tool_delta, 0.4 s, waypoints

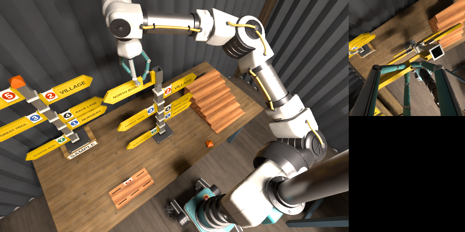R -129 539 510, 5 100 3, 92 -3 -40, 13, tips 0 -9 199, 15 9 199, -11 6 199. Base. Camera 1104, 3 84 53, 100 -3 0

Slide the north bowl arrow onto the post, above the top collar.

R496498556500500500487t498518493i482487492m523483488 B500500500
